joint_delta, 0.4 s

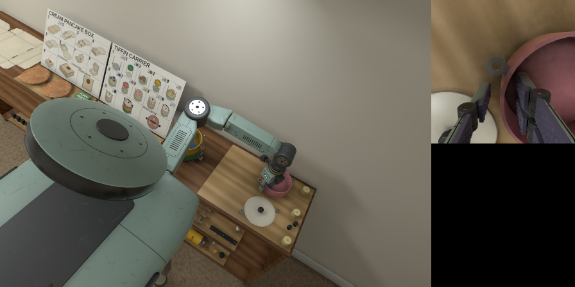R joints -15 107 93 103 73 84 -149, 623 -302 41, 0 0 -100, 89 -46 0, 30. Torso joints 552. Base. Camera -34 -275 1037, 57 21 -79, 52 -84 15

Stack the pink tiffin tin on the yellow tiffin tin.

R501500500499500500500470 B500500500
